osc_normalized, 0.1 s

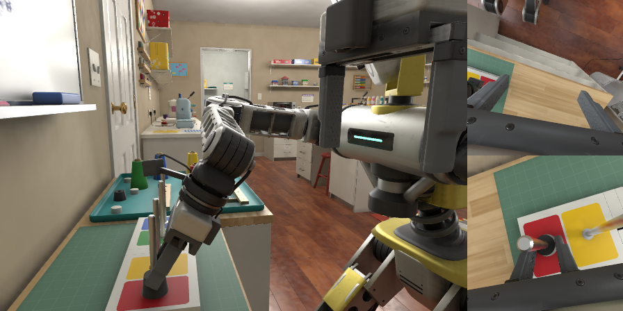R 520 43 56, 51 -10 -86, -20 -98 0, 31. L 340 253 269, 0 0 -100, 0 100 0, 110. Base. Camera 535 459 304, -30 -94 -18, -95 31 0

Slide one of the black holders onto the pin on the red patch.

[0.000, 0.000, 0.000, 0.000, 0.000, 0.000, 0.07, 0.000, 0.000, 0.000, 0.000, 0.000, 0.000, -1.00, 0.000, 0.000, 0.000]
